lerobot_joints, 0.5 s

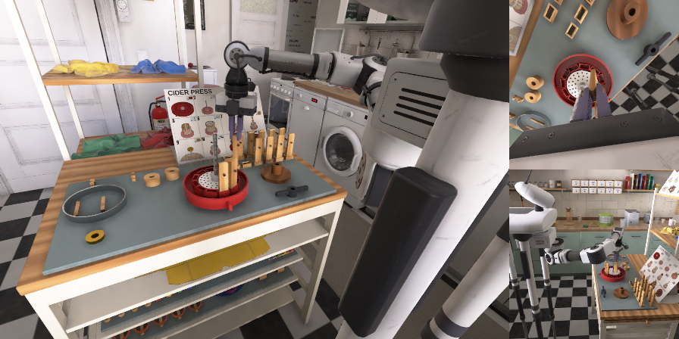R joints 42 106 -80 109 -72 94 105, 682 116 203, 1 0 -100, -59 -81 -1, 10. Torso joints 667. Base. Camera 31 349 477, 79 -37 -49, -39 -92 5
{"j1.pos": 42.3, "j2.pos": 105.9, "j3.pos": -80.2, "j4.pos": 108.9, "j5.pos": -72.0, "j6.pos": 93.5, "j7.pos": 104.9, "grip.pos": 9, "t1.pos": 666.7, "forward.pos": 0.0, "left.pos": 0.0, "turn_left.pos": 0.0}

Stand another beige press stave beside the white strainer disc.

{"j1.pos": 43.3, "j2.pos": 104.1, "j3.pos": -79.9, "j4.pos": 115.9, "j5.pos": -72.7, "j6.pos": 92.8, "j7.pos": 101.5, "grip.pos": 0, "t1.pos": 667.1, "forward.pos": -0.2, "left.pos": 0.0, "turn_left.pos": 0.0}
